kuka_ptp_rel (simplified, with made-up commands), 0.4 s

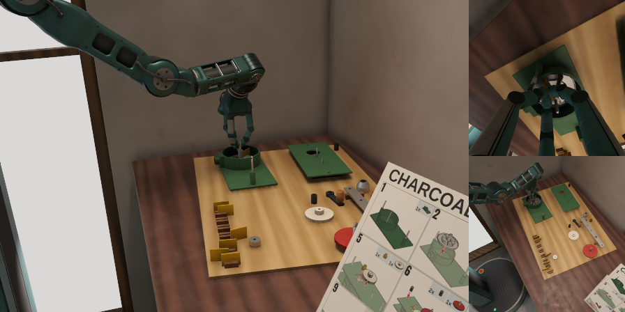R joints -16 44 49 40 -99 83, 557 209 72, 1 1 -100, 45 -89 -1, 0, tips 0 -6 152, 9 5 153, -6 4 152. Torso joints 757. Base. Camera 241 -1107 562, 21 91 -37, 97 -25 -5

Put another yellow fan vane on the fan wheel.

PTP_REL {A1 -0.09, A2 -0.22, A3 0.03, A4 -0.27, A5 0.20, A6 -0.74}
GRIP(9.1)
